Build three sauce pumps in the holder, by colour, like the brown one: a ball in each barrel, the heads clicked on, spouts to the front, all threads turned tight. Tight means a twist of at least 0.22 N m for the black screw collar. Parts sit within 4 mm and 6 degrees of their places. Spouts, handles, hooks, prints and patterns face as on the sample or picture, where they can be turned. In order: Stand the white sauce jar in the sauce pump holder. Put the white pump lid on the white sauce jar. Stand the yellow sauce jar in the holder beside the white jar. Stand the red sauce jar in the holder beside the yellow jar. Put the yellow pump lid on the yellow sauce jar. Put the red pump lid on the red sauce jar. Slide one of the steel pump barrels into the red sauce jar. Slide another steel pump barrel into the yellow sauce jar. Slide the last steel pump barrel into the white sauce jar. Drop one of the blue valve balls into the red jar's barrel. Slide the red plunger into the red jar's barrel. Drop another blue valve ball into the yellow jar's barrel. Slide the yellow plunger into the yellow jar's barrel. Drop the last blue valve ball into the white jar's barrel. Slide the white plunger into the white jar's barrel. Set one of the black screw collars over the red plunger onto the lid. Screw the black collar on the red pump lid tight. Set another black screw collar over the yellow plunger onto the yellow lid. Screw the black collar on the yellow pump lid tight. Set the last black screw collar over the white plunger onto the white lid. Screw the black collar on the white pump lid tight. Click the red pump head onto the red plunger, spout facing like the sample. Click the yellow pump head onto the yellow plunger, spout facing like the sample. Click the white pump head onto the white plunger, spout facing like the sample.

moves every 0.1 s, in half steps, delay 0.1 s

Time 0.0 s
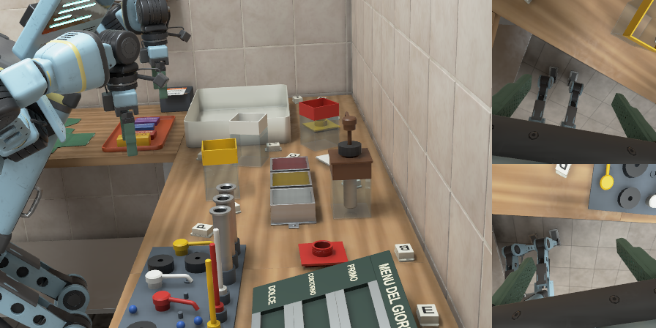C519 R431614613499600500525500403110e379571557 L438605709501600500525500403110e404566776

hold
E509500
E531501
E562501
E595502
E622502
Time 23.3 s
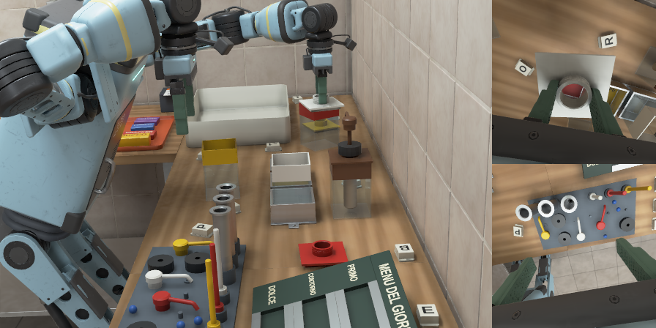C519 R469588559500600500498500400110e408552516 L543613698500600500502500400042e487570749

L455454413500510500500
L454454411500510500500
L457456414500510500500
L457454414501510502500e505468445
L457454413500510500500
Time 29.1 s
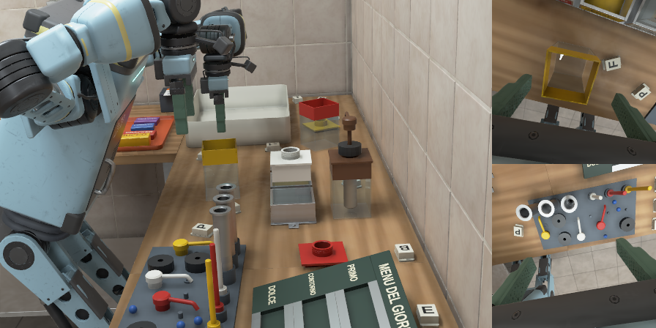C519 R469587559500600500498500400110e408552516 L478622680501600500505500400110e485572756

hold
hold
L500516500
L498536501e501516498
L498552501e502522499
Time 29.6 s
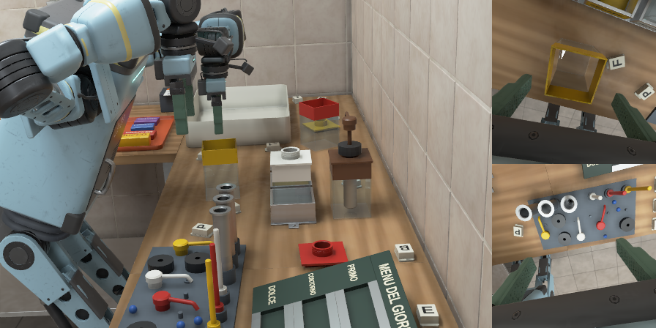C519 R469587559500600500498500400110e408552516 L478626680500600500505500400110e485574756

L498560499
L498558499
L500550500
L500536500
L500522500
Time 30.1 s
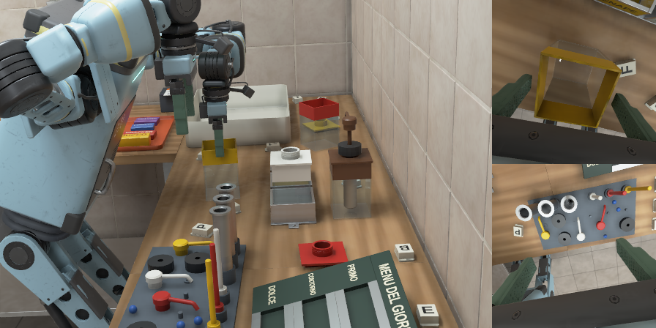C519 R469587559500600500498500400110e408552516 L478640680500600500505500400110e485582756

L500510500
hold
hold
L500500500500500500477
hold
hold
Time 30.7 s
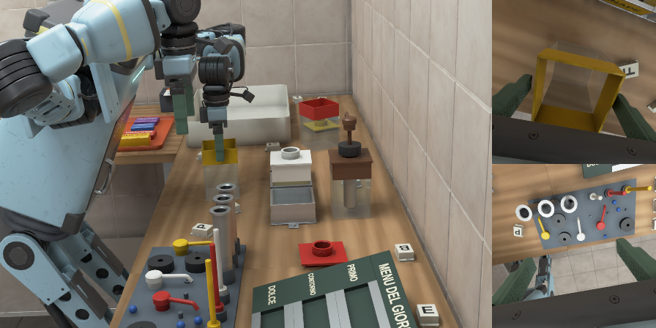C519 R469587559500600500498500400110e408552516 L478641680500600500505500400095e485582756

hold
hold
L500500500500500500496
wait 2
L500486500
L500468500
L504448499
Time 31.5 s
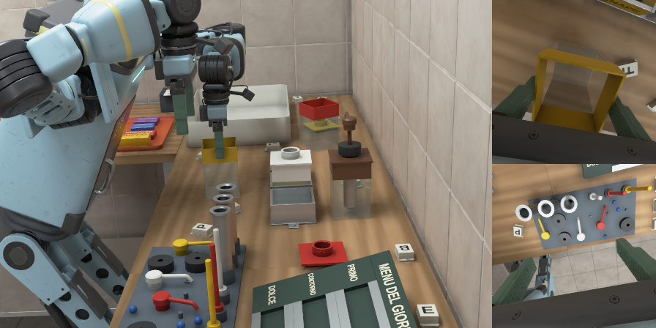C519 R469588559500600500498500400110e408552516 L478638680500600500505500400090e485581756

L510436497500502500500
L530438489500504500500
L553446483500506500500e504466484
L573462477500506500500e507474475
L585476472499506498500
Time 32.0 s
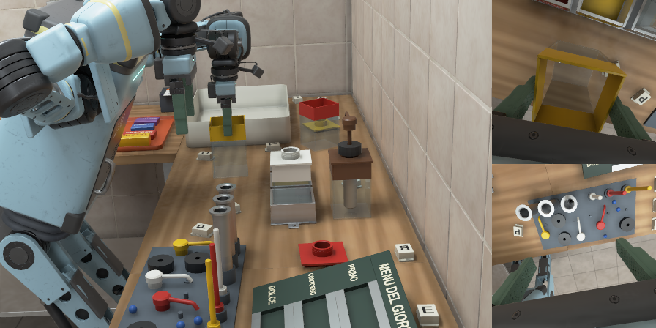C519 R469587559500600500498500400110e408552516 L488623676500600500501500400090e486572753

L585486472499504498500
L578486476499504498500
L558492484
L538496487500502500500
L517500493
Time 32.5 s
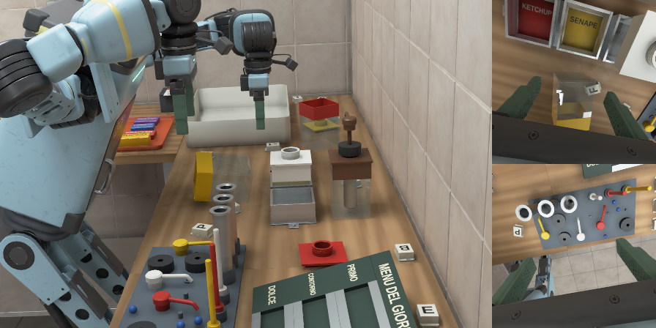C519 R469588559500600500498500400110e408552516 L506620671500600500498500400086e489572745

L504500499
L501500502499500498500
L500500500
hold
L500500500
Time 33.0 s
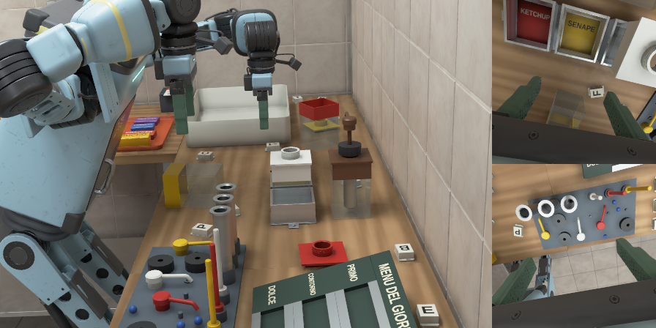C519 R469587559500600500498500400110e408552516 L507620671500600500497500400086e489572745

hold
hold
B498501500
B490504500
B479510500
B466516500
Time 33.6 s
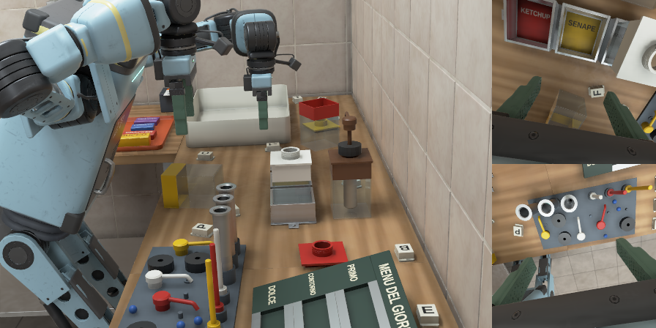C519 R467588560499600500498500400110e404552518 L505620672500600500497500400086e485572747

B456521499
B449524499
B447525500
B446525500
B450524500
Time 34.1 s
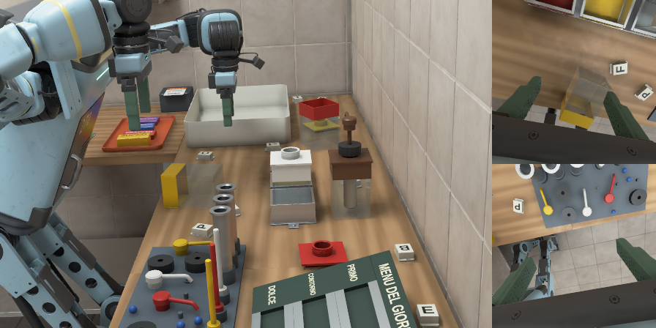C519 R440588573500600500497500400110e376552532 L479620685500600500497500400086e458572760

B456521499
B464517499
B475512500
B488506500
hold
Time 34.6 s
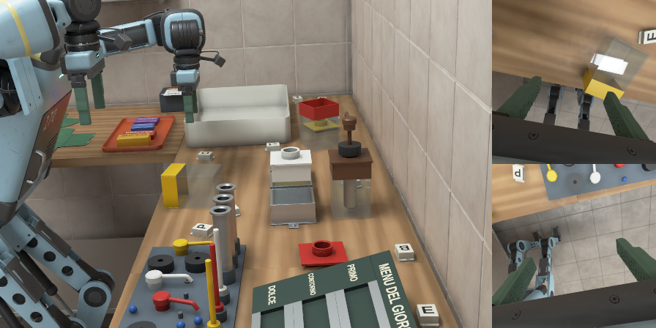C519 R419587584500600500497500400110e359552540 L458619695501600500497500400086e441572769

hold
hold
hold
hold
hold
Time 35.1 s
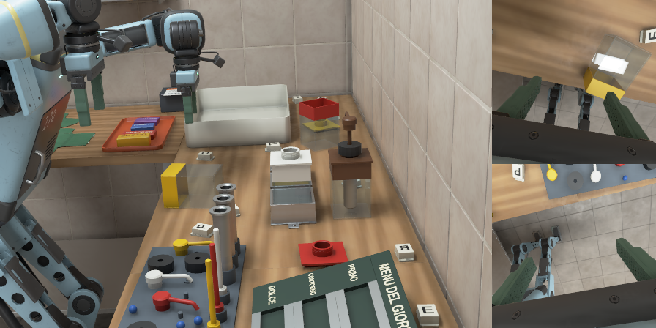C519 R420587583500600500497500400110e360552540 L459620694500600500497500400086e441572769

hold
L498502494500518494524
L494504487501540487500
L491504484502552485500
L491504482503558482500
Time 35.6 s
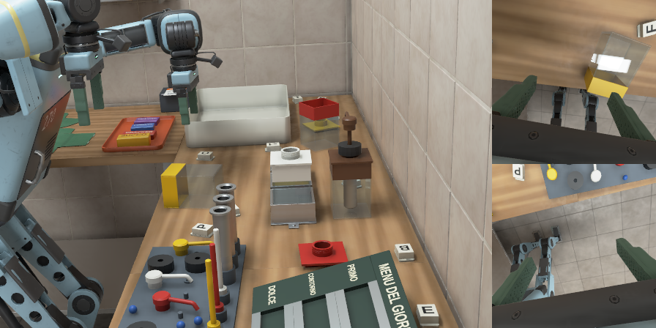C519 R420587583500600500497500400110e359552540 L458620693506600500478501403110e441572768

L492506479507564479500
L490506478508568477500e502488485
L489506476512572476500e502484485
L489506476516576475500e503486480
L489508476521580473500e504488476
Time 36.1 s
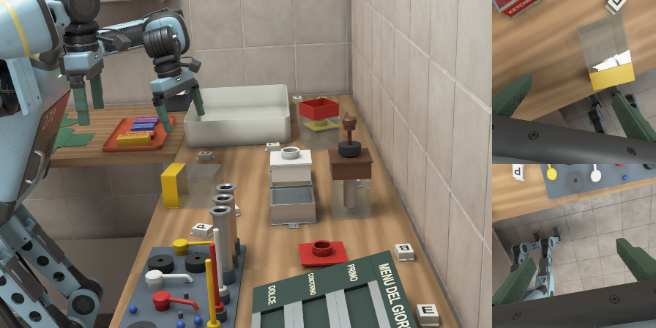C519 R420587583500600500497500400110e359552540 L456622687527596498425520437110e442570764

L488508474525582470500e503484474
L488510474529580469500e502478472
L488512474533578470500
L488514474537578469500
L489518476541578468500
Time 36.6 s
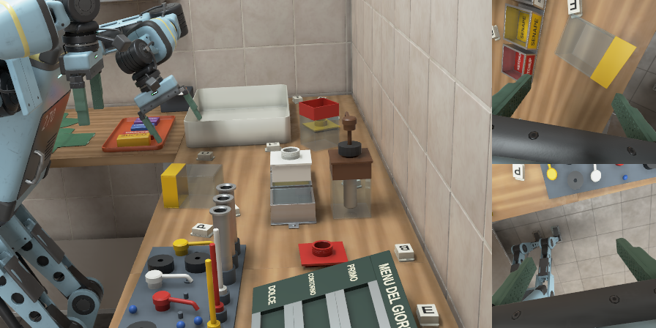C519 R420587583500600500497500400110e359552540 L453625679551586494415551513110e443564755

L490520480544574466500e499468452
L491520482544568466500
L493522483546564466500
L494522487547560468500
L495524491547554468500
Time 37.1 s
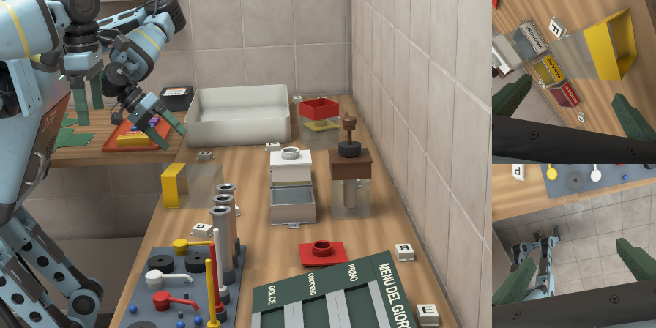C519 R420587583500600500497500400110e359552540 L450630674571570488465549580110e442557740

L496524493547548468500
L498522494546542470500e482480430
L499522498542536473500
L500518500537530477500e488500451
L500516500530524481500e498518471
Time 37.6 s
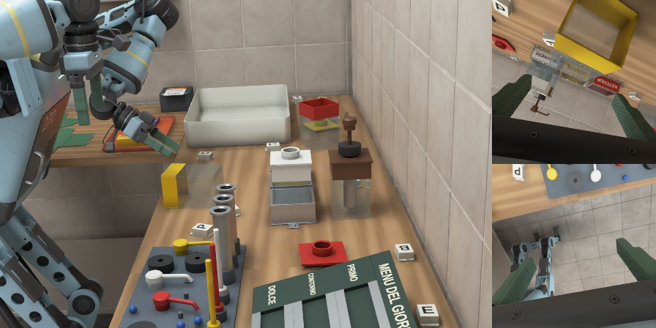C519 R420588583500600500497500400110e359552540 L449637672582554483512512599110e438554724

L500510500518514489500e503520489
hold
hold
hold
L501512496e510524507
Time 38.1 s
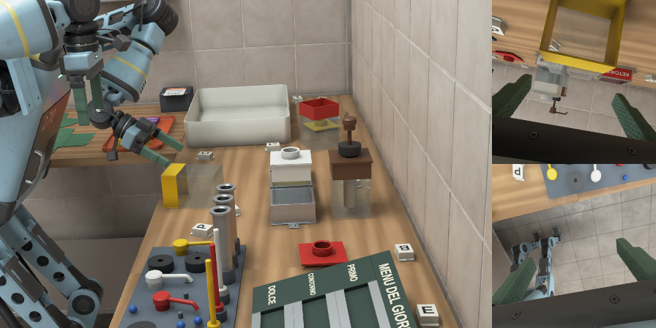C519 R420588583500600500497500400110e359552540 L449638672585550482521500598110e438556722

L504526493e515548510
L509538493e514554504
L509546495e511556501
L509548495e509560504
L507548496e510554507
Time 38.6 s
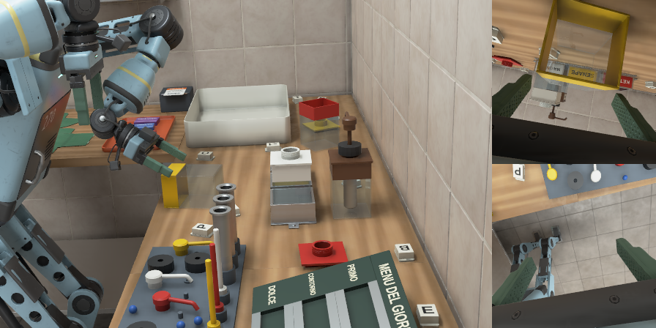C519 R420587583500600500497500400110e359552540 L451647671585550483520500598110e442571724

L508542498e507550509
L508536498e506550515
L504528499e503538512
L501520502e501520502
L500508500
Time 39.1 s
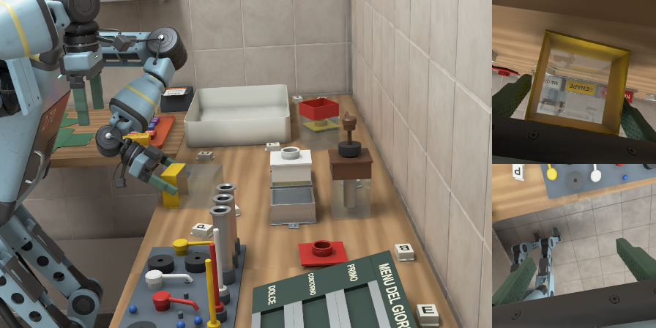C519 R420587583500600500497500400110e359552540 L453657670585550483520500598110e443581726

hold
hold
L500500500
L500500500500500500477
hold
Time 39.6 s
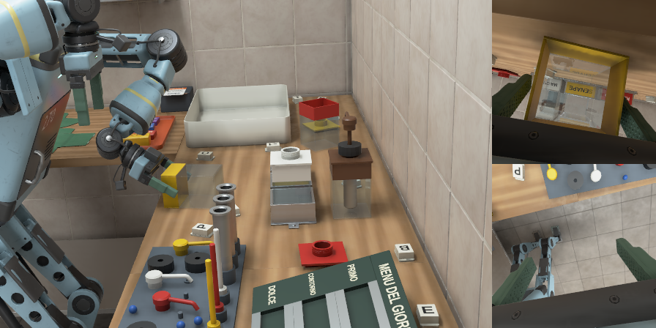C519 R420588583500600500497500400110e359552540 L453658670585550483520500598101e443582726

hold
hold
hold
L500500500500502500496
hold
hold
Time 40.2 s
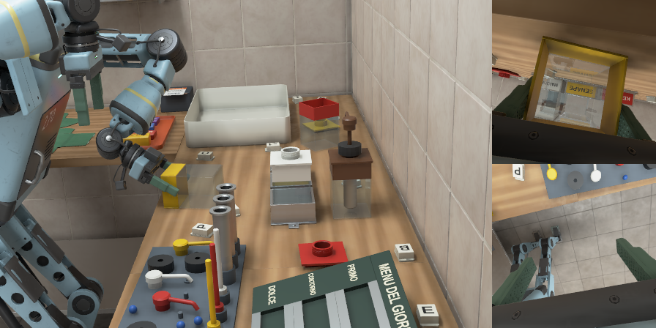C519 R420588583500600500497500400110e359552540 L453658670584550482521500598090e443581726

L502488499
L506474500498498501500
L508464500487490504500
L506462500476482509500
L508458500466474512500
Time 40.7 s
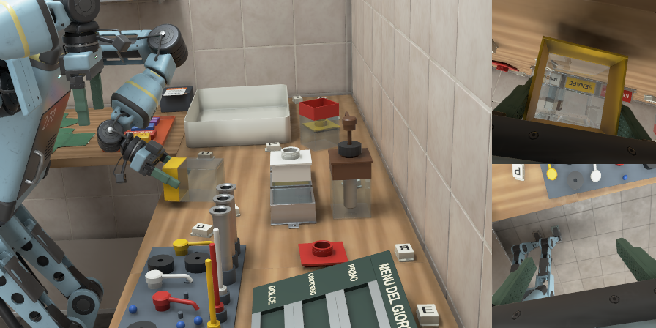C519 R420588583500600500497500400110e359552540 L454651670584552483514510599090e444578731

L510454499459468516500
L510452499453464518500
L515450500447458519500
L521450500443454520500e502514543
L527450499443450520500
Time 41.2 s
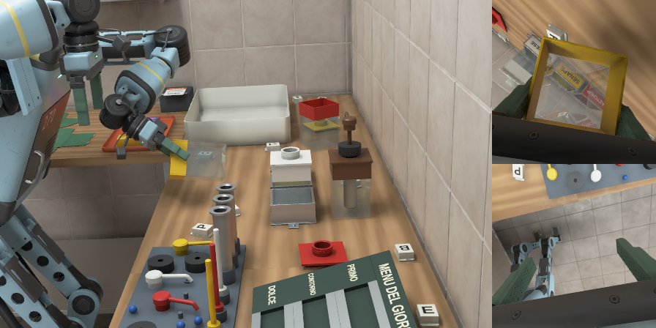C519 R420588583500600500497500400110e359552540 L458638670579560487474552581090e445582744

L533450499440444523500
L539454499440442523500
L546460499440438522500
L551466498441436519500
L558474498441432519500
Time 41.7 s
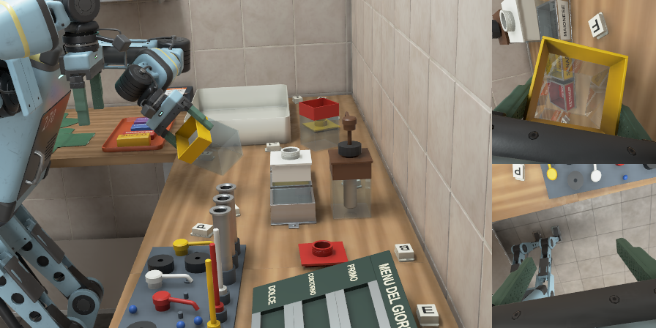C519 R420587583500600500497500400110e359552540 L469627670570571492431571513090e445591750

L560482499442432521500e494532495
L563490501445432518500e495528491
L565492500447430517500e495528483
L560496499451432516500
L560494499454434515500
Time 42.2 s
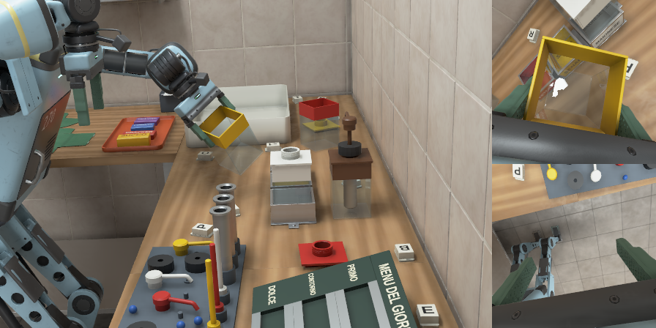C519 R420587583500600500497500400110e359552540 L487624671560580495438543434090e443599747

L558498500458436514500
L558498500462438513500
L554498499468444511500
L552498500471450508500
L550500500477460507500
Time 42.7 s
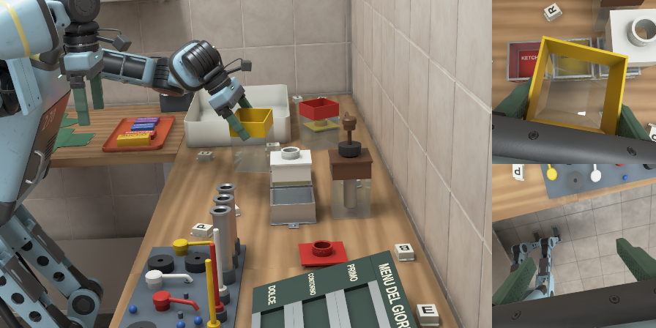C519 R420588583500600500497500400110e359552540 L502624671552585498483508402090e442602737

L546500499483470505500
L542498500490484503500e503480480
L540498501
L535498500499500498500
L529500498
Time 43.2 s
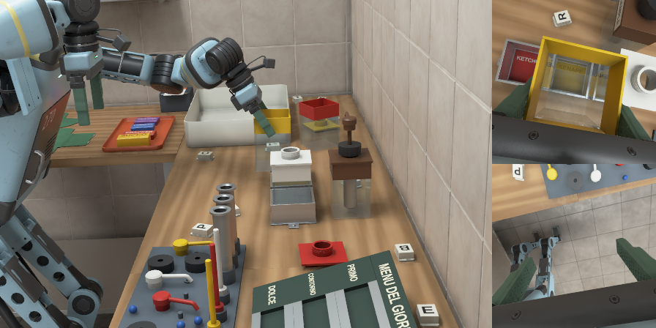C519 R420587583500600500497500400110e359552540 L514624671550587498497500400090e442598731

L516500499
hold
hold
hold
L513508501502500499500
